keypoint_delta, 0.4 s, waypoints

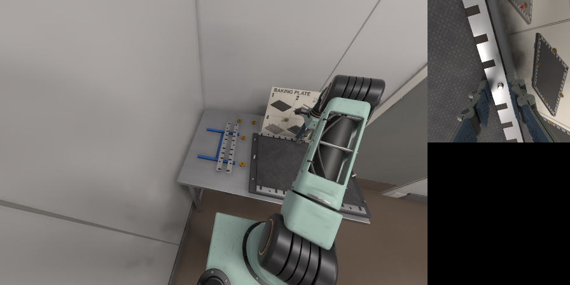R 501 645 535, -1 100 -1, 22 1 98, 26. Base. Head 12 52. Camera 715, 0 79 61, 100 0 0

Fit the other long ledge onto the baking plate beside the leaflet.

R500500499496500484504500516 B500500500
